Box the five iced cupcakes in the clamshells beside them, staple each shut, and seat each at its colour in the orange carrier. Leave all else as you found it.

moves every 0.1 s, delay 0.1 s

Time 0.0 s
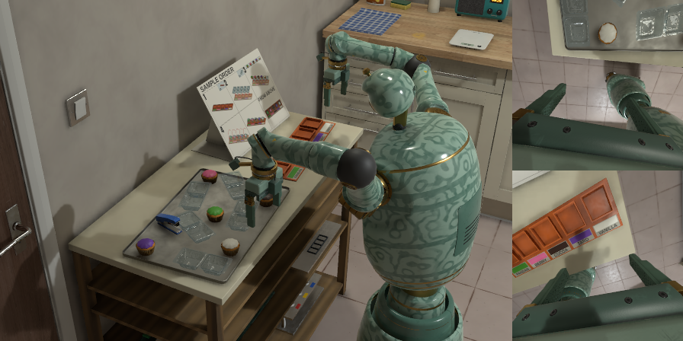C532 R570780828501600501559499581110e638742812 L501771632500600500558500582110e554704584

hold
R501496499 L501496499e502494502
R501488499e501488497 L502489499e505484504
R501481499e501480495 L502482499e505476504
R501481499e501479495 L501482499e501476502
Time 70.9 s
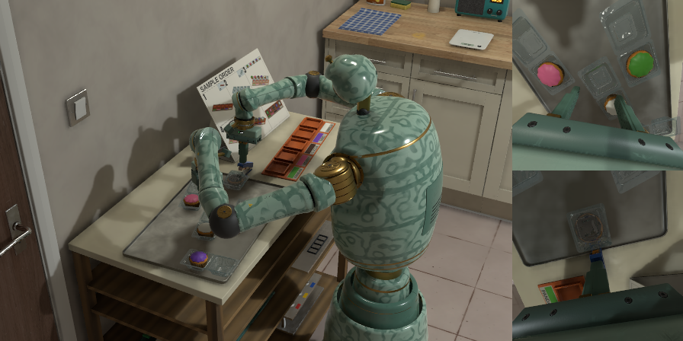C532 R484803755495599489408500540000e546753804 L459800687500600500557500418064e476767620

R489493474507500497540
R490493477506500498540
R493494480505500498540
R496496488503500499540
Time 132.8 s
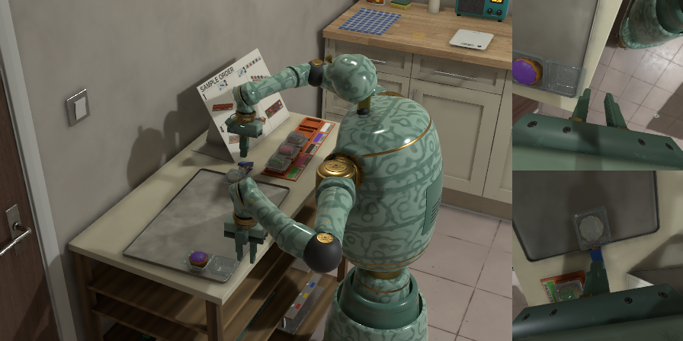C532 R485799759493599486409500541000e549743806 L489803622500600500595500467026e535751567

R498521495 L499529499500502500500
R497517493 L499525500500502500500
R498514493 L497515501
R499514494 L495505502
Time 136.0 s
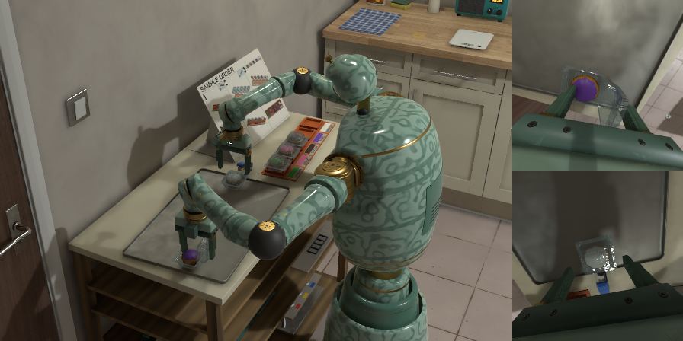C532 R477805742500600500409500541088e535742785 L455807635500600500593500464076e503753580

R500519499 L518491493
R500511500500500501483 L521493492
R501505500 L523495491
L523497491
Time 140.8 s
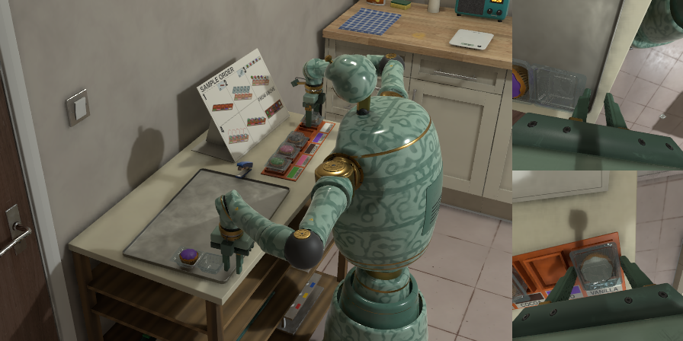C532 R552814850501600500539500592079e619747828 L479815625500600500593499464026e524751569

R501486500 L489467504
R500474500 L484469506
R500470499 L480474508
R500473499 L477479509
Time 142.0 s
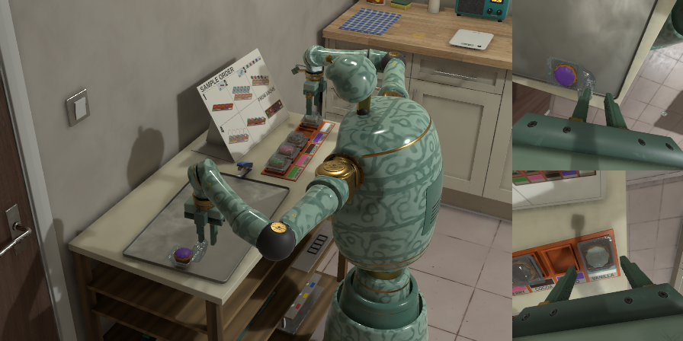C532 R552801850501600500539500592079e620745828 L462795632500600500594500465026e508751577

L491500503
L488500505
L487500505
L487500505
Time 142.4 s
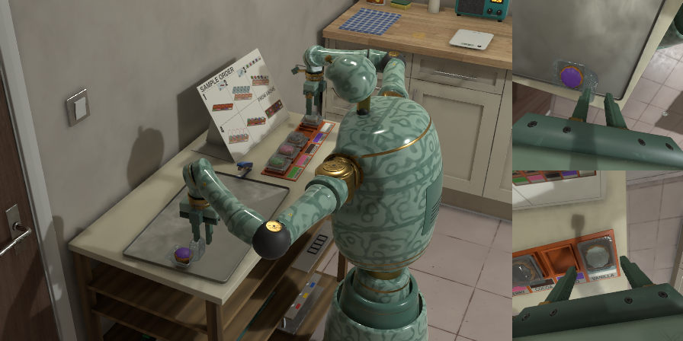C532 R552801850501600500539500592079e620745828 L458795634500600500593500465026e505751579

L486500505
L486501505
L486501505e490497507
L487503505
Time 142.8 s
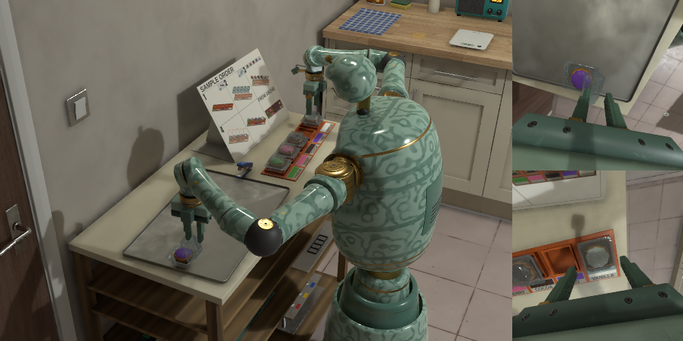C532 R552801850501600500539500592079e620745828 L452796636500600500593500465026e501752583

L488503505
L493503503
hold
hold
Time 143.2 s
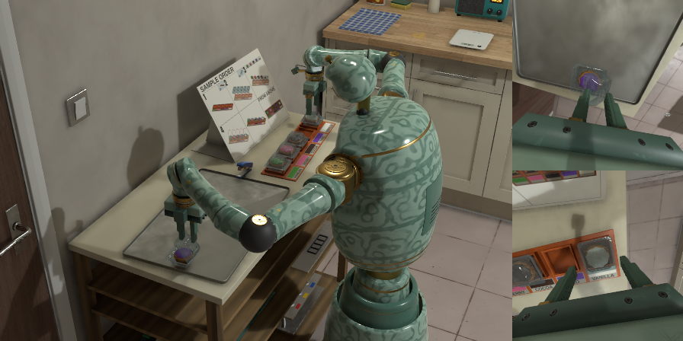C532 R551801850501600500539500592079e620745828 L447797637500600500593500464026e497751585

hold
hold
hold
L498503500501499500504
L495506501501499500516
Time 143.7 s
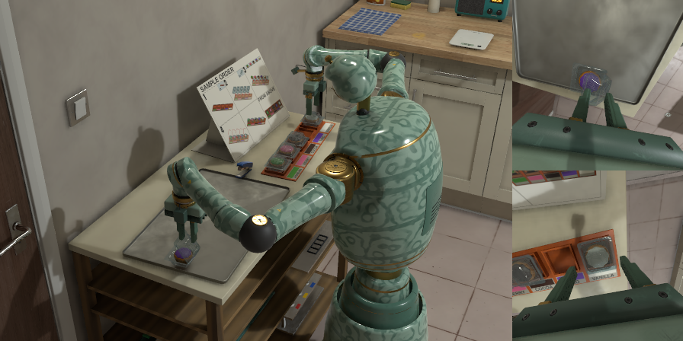C532 R552801850501600500539500592079e620745828 L448797637500600500593500465026e497751585

L495509501
L497510501500500500516
L499512501
L499513501500500500514
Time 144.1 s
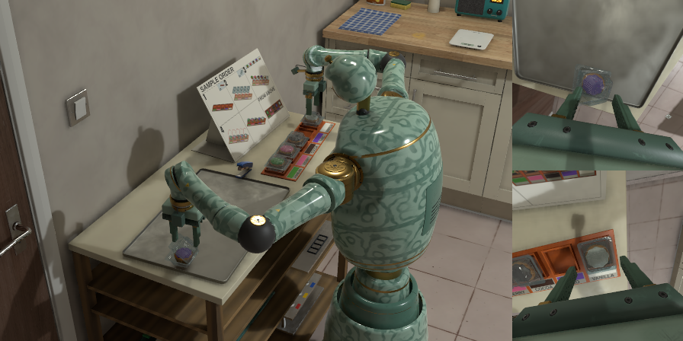C532 R551801850501600500539500592079e620745828 L446800638500600500594500465058e497752586

L498514501
L497513501500500501504
L497512501
L497511501
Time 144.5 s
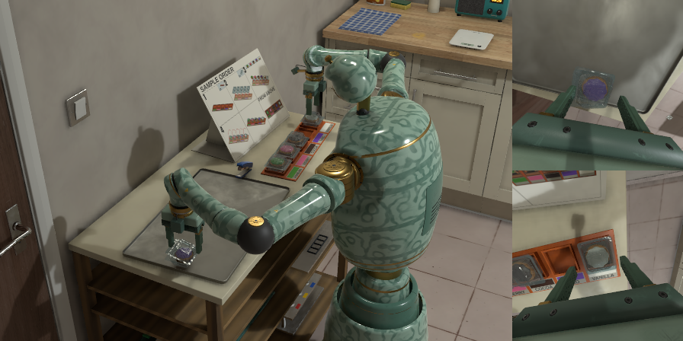C532 R551801850501600500539500592079e620745828 L445806638500600500594500465076e496754587

L498507501
hold
hold
hold
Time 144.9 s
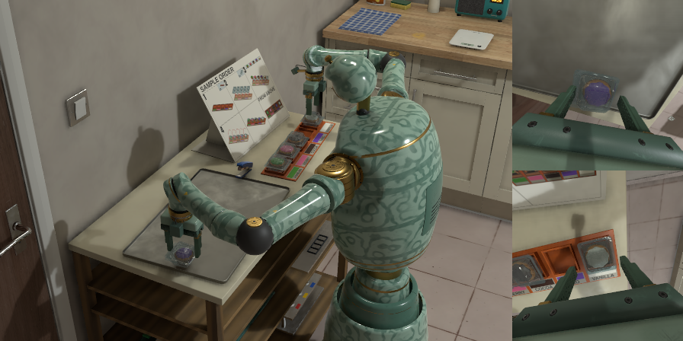C532 R551801850501600500539500592079e620745828 L444810639500600500594501465076e496754587

L501499500500500500482
hold
hold
hold
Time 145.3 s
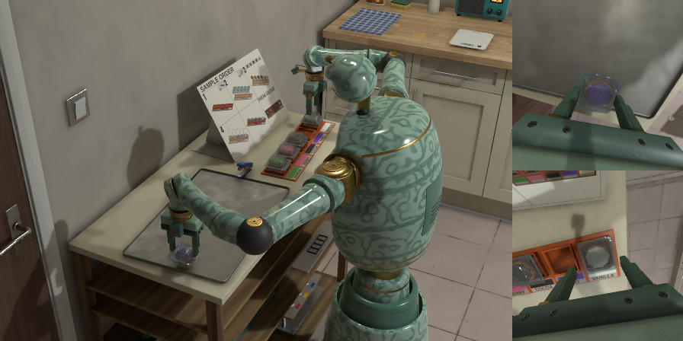C532 R552801850501600500539500592079e620745828 L444809639499600500594501465062e496754587

L500501499500500498500
L500505500498500494500
L500507500497500492500
L500508500497501492506
L500507500497501494500
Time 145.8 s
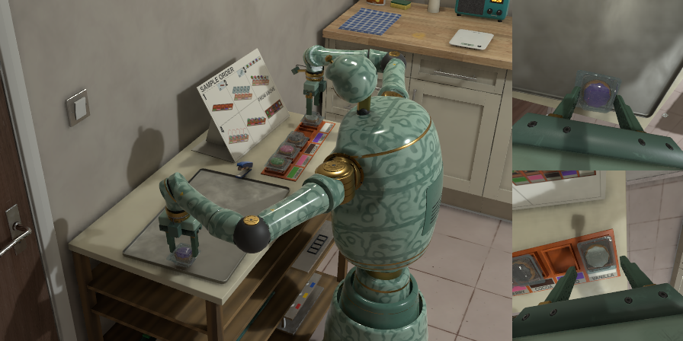C532 R552801850500600500539500592079e620745828 L444810639506600498594494465061e493755590

L501508499
L502507499500500500500
L502505499501500503500
L501503499502500505500
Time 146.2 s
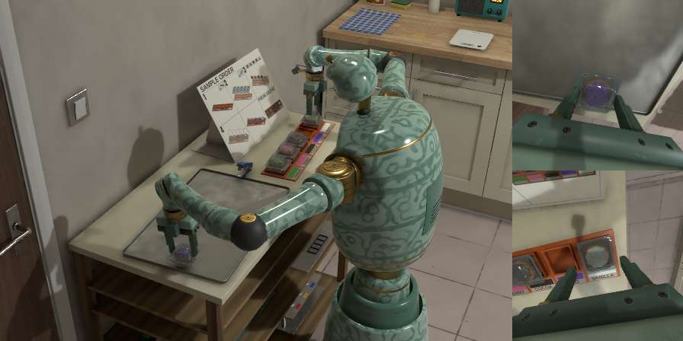C532 R552801850500600500539500592079e620745828 L444810639509600497593491465061e492755591

L501502499503500506500
L501501499502500506540
L500502500501500503540
L500502500501500501540
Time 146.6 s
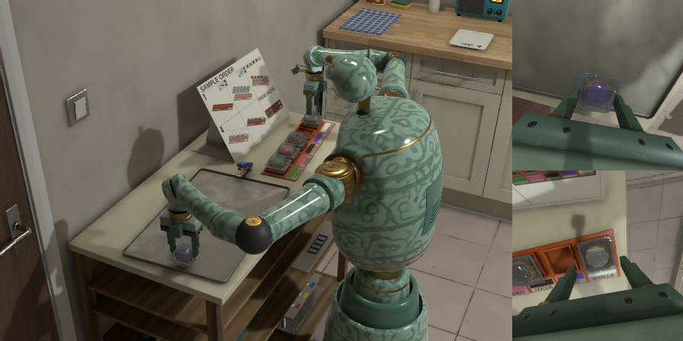C532 R552801850500600500539500592079e620745828 L444810639501600500594499465061e495755588

L500500500501500500513
hold
hold
L500494500
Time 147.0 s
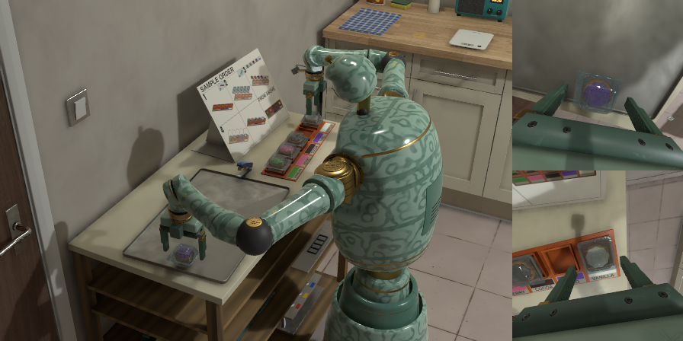C532 R552801850500600500539500592079e620745828 L444811639501600501594500465104e495755587

L500480499
L501475499500496500500
L501484500499487500500
L500495500500476500500
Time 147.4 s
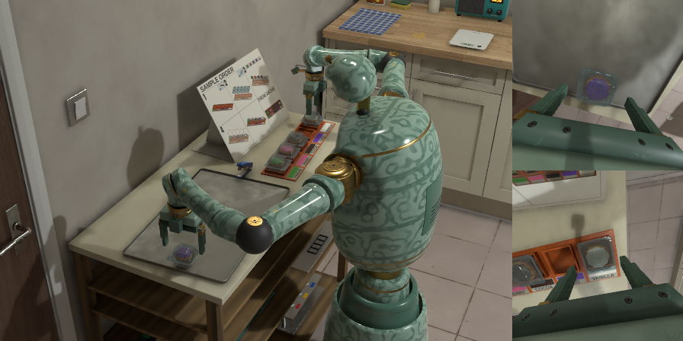C532 R552801850501600500539500592079e620745828 L444805638501600501594500467104e495754587

L499499500500466500500
L499499500500460499484
L499499501500458499500
L499499501500457500500
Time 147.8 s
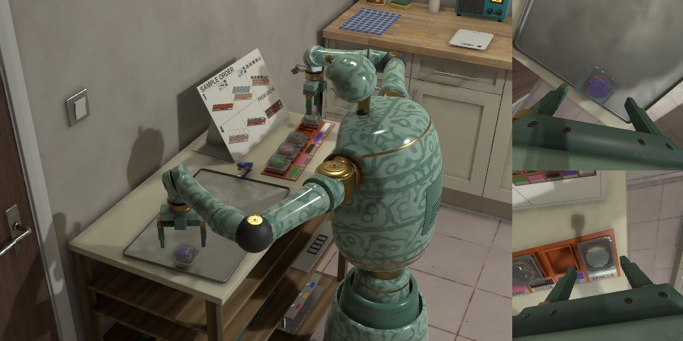C532 R552801850501600500539500592079e620745828 L444803639500600500599500511092e495753588

L499499500500456500500
L500499500500457499500
L500499500500458499500
L499499501500463500500
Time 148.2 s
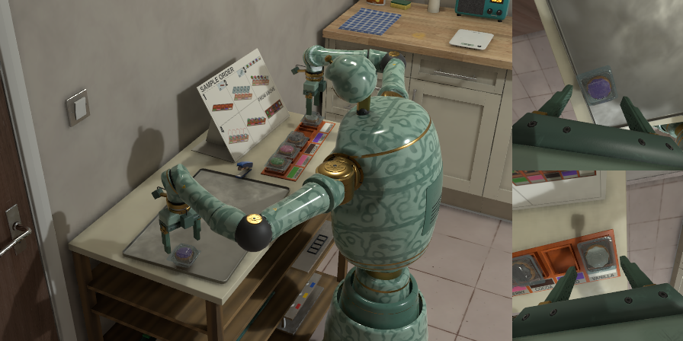C532 R552801850501600500539500592079e620745828 L443803639500600500573500568088e495752588

L499499501500471500500
L500499500500481500500
L501500499500491500500
hold
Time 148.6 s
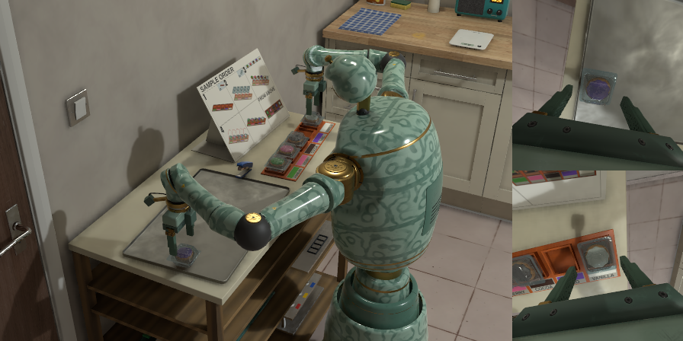C532 R552801850501600500539500592079e620745828 L443803639500600500538500593088e494752588

L500500500
hold
L500504500
L500515500
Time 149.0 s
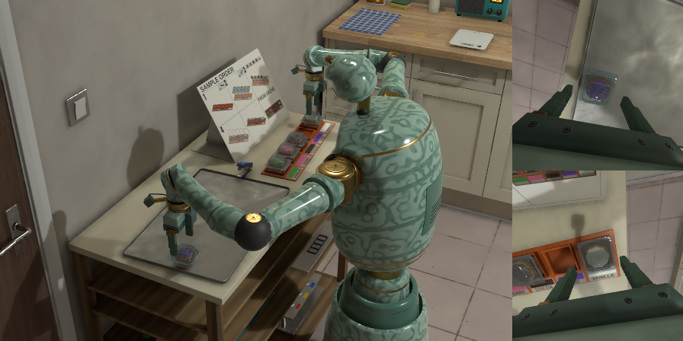C532 R552801850501600500539500592079e620745828 L443803639500600500536500593088e494752588

L500522500
L499523501501499500500
L500519501
L500513500e500499500
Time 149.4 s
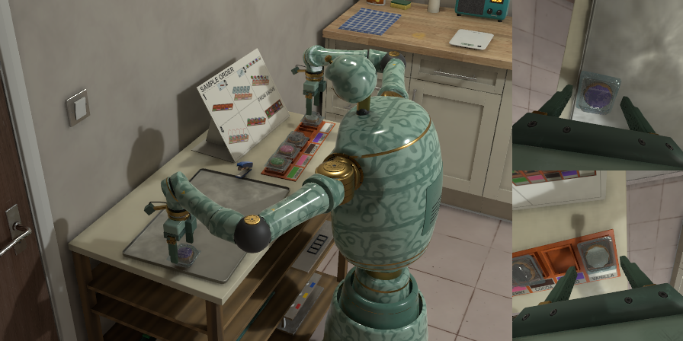C532 R551801850501600500539500592079e620745828 L442811639500600500535500594088e494754588

L500507500500500500483
hold
hold
hold
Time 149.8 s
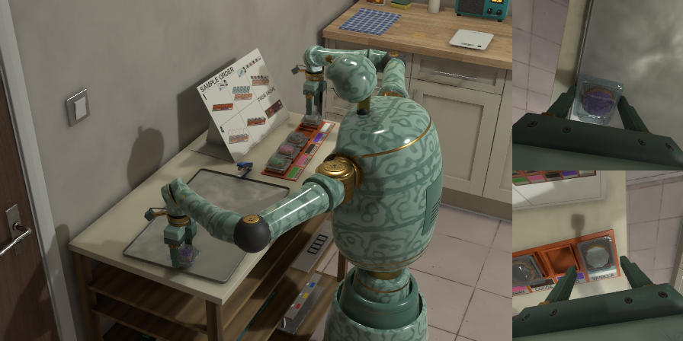C532 R552801850501600500539500592079e620745828 L442815639501600500535500594073e494754589

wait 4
L501494499
L501482499
L504476510500505500500
L511480530500515500500
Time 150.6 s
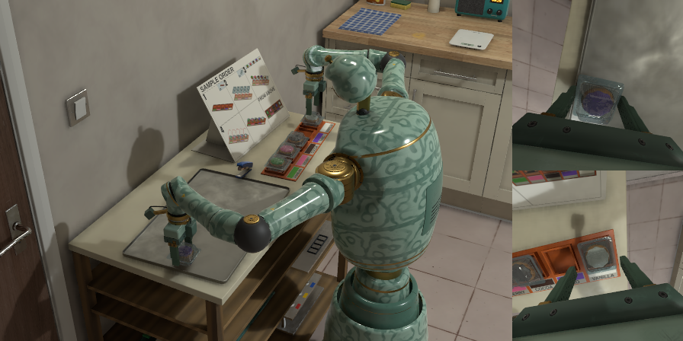C532 R551801850501600500539500592079e620745828 L442812639500600500535500594074e494753588

L517489547500523500500
L520496555500527500500
L521498557500528500500
L521499557500528501500
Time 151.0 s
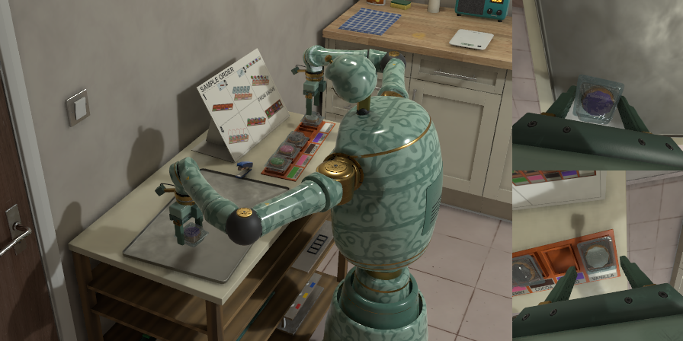C532 R552801850501600500539499592079e620745828 L448806657500600500560500580074e488752596

L521499557500528500500
L521499557500528500500
L521499557501528500500
L521499557501528500500
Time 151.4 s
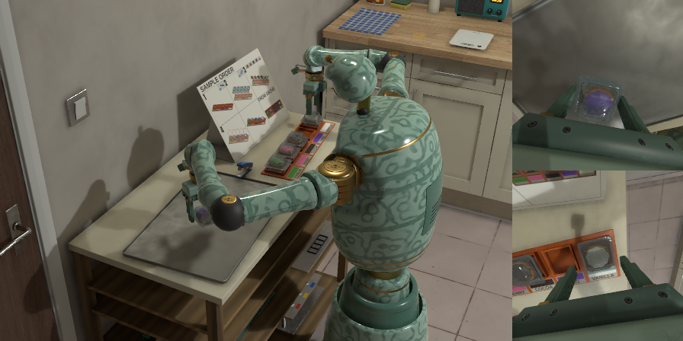C532 R551801850501600500539499592079e620745828 L456806681500600499587500549074e478753612

L520499557501528500500
L520499557501527500500
L520499557501527500500
L520498557501528501500
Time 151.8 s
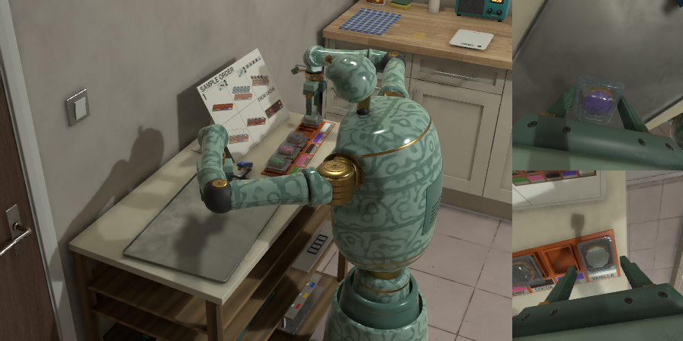C532 R551801850501600500539499592079e620745828 L465806706501600500600499510074e472754634

L520500556501527501500
L519505554501526501500
L515512543501521500500
L509519525501512500500
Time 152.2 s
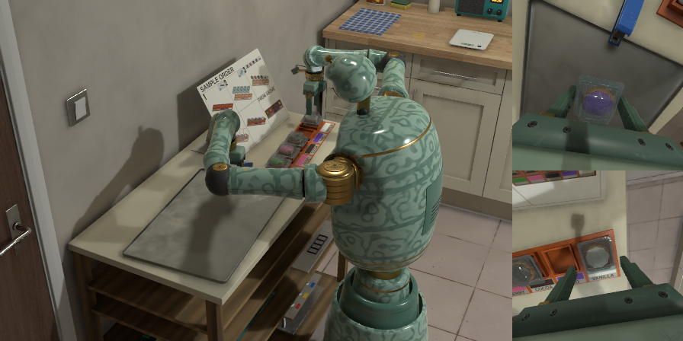C532 R552801850501600500539499592079e620745828 L473807730500600500595500470074e473757657

L503519509501505500500
L500510501
hold
hold
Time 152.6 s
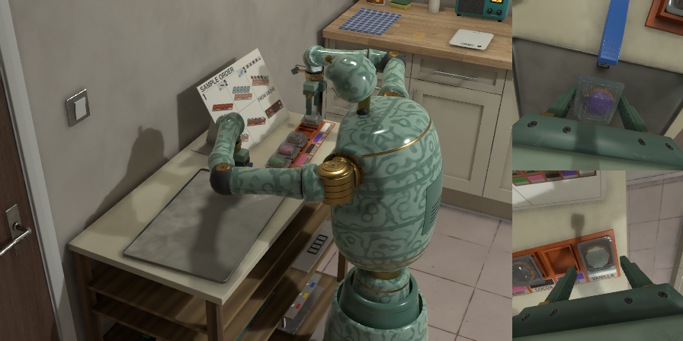C532 R551801850501600500539499592079e620745828 L475813736501600500591499459074e475762664

R495497491500495501500 L503502508500499501500
R487494480500490501500 L506503515
R477495468500484501500 L507503516
R469498458499480502460 L505502512500499500500
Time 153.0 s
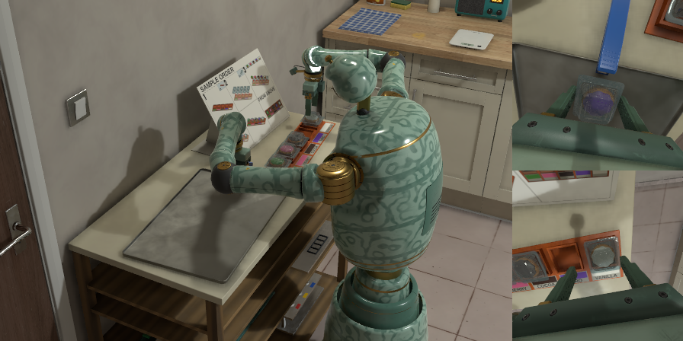C532 R549800846500600500533500594079e619744828 L477814740500600500591500459074e476762667

R465499452499477502460e475489503 L504502509
R465499450499476503460e470488501 L504501507500500500510
R465499450499476503461e467488500
R464500450498476503500 L501500501
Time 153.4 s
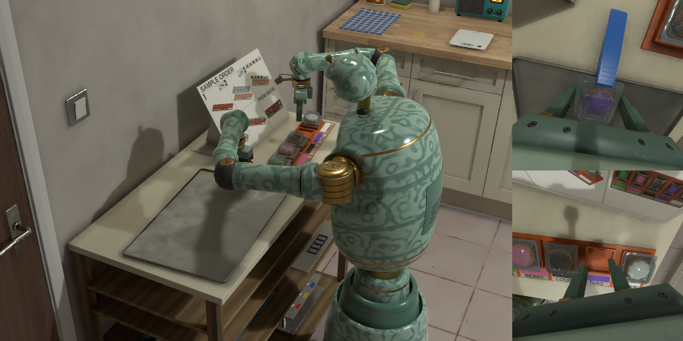C532 R535800827497600499501501600027e609740829 L478815744500600500592500460084e478762672

R464499450498476503500
R465499450499476503500
R465499450499476503500
R464499450499475503500 L500498499
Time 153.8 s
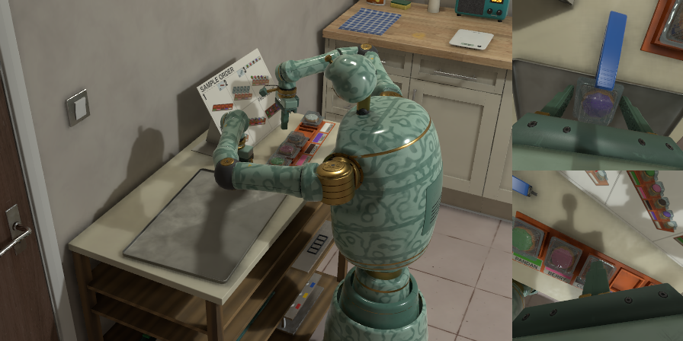C532 R520800807495600496467502594000e592737827 L478815745500600500592500460084e478762672

R463499450498476503500e453497485 L500488499
R464499450498476503500e454497482 L500477497
R465499450499476503500 L496470486
R465500450499476503500 L491471472
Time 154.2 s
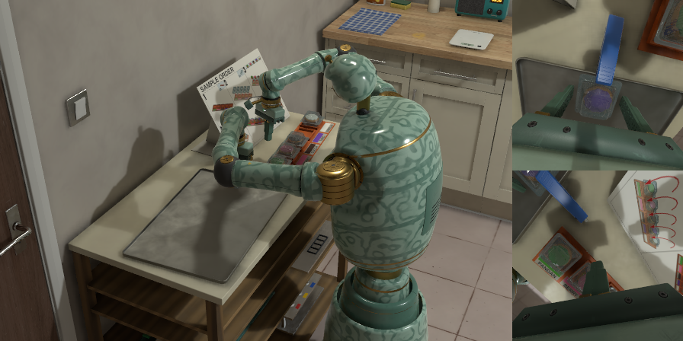C532 R505800785494599491436503577000e573735821 L478810744500600500592500460084e477759672

R464499451499476503500 L485480458
R467499453499478503500 L483491449
R474499463499482503500 L481496445
R482499474499487502500 L481497445
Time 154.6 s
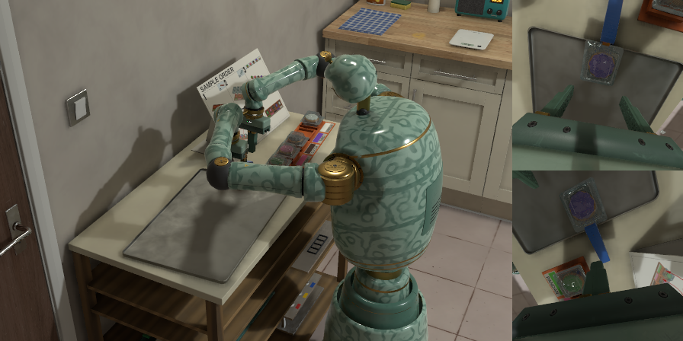C532 R491800765494599488414501551000e555738810 L473802729500600501592500460084e472754656

R490499487 L481497445499500501500e500504447
R496499495499498501500 L481497445
L482498446
L483498450
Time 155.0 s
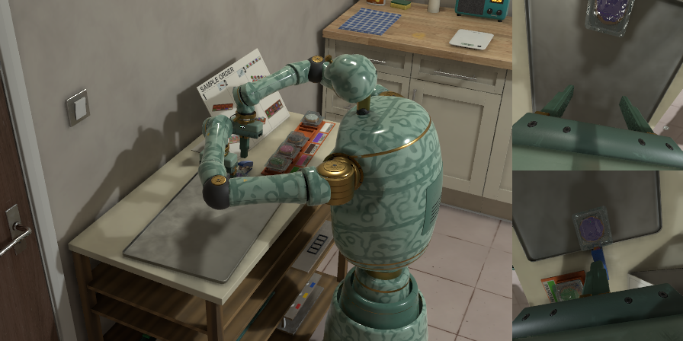C532 R485800758494599486408500540000e549739805 L465801706499600500592501460084e472755634

L486498460
L490499472
L495499485
hold
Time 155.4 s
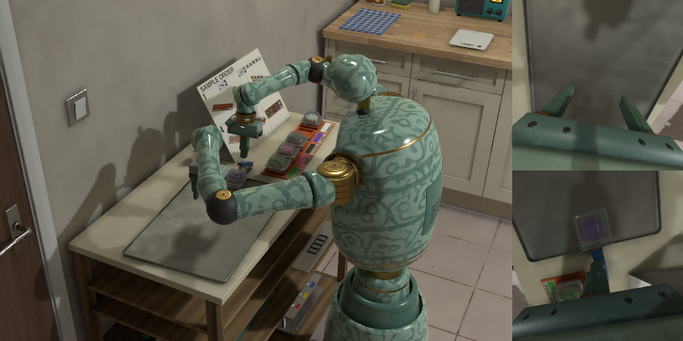C532 R485800758494599486408500540000e549739805 L459800689499600500592501460084e476755619

hold
hold
R499509501
R498518501
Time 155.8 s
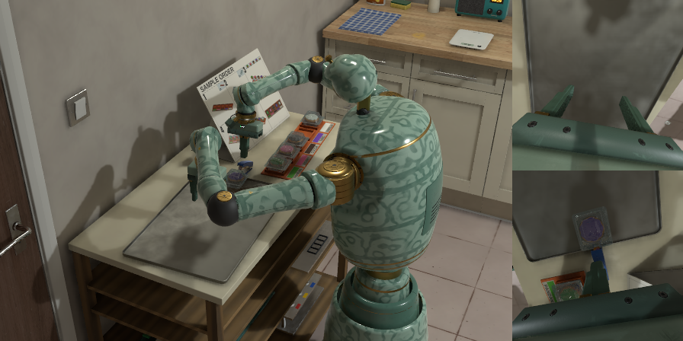C532 R485800758494599486408500540000e549739805 L459800687500600500592500460084e476755618

R497520497
R496517493
R497514493
R499514495
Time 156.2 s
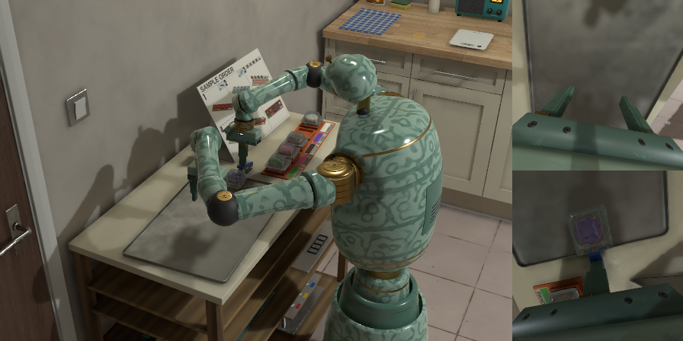C532 R484807757494599486408500540000e547744804 L459800687500600500592500460084e476755618

R499516496
R499518496
R500511498
R501501500
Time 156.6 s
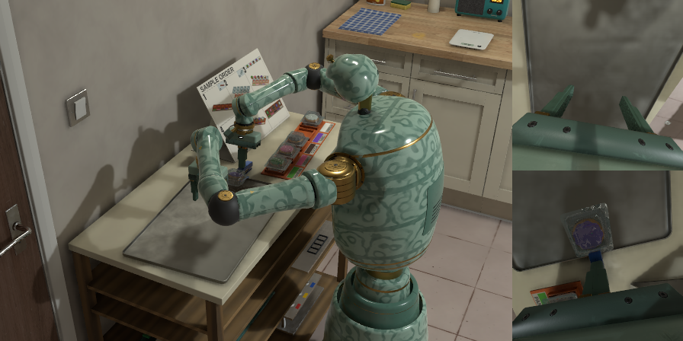C532 R484809756493599487408499540000e546745803 L459800687499600500592501460084e476755618

R503493503
R503486504500500500500
R499484495503500499500
R494488482506500498500
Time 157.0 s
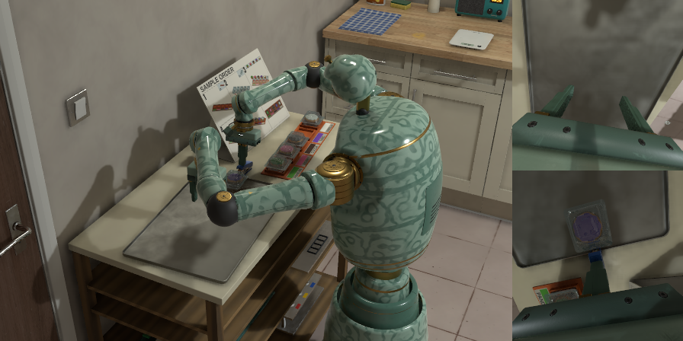C532 R484806758494599487408500540000e547743804 L458800687500600500592500460084e476755618

R489491474507500497500e479484469
R488492473507500497540
R490492476506500498540
R493494481505500498540
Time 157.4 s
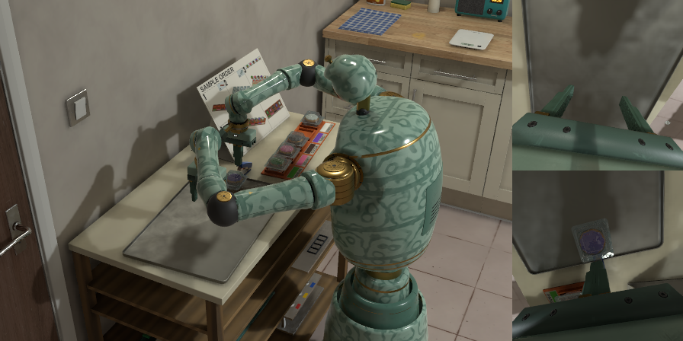C532 R480802748498600496408500540012e540737792 L459800687500600500592500460084e476755618

R496497489503500499540
R499499496501500500536
R500499500
hold
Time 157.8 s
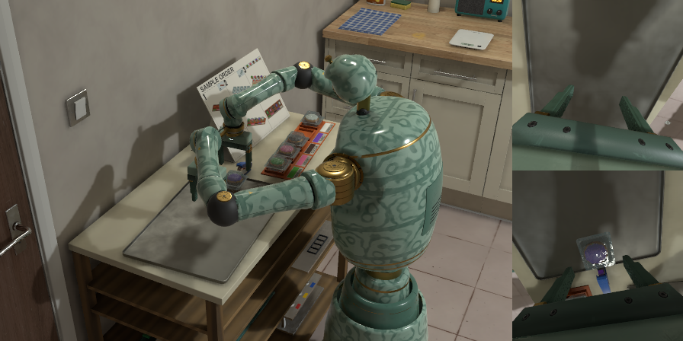C532 R478800743500600501408500540088e536736785 L459800687500600500592500460084e476755618

R500501499
R499511496
R497522493499500500500
R498528494
